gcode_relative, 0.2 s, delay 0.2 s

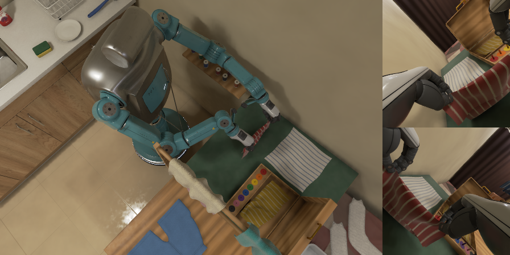R 637 -57 953, 19 -4 -98, 96 -20 20, 0, tips 16 42 123, 21 55 125, 4 56 125. L 697 119 953, 19 -4 -98, -96 22 -19, 0, tips 15 -44 123, 21 -57 125, 5 -56 124. Base. Camera 609 -483 2226, -19 30 -94, 91 41 -6

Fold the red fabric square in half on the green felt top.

T1 G91 G1 X3.0 Y-2.6 Z-2.3 A0.3 B-0.5 C-0.3 S0.0
T2 G91 G1 X4.3 Y-1.6 Z-2.7 A-0.4 B-0.1 C-0.2 S0.0
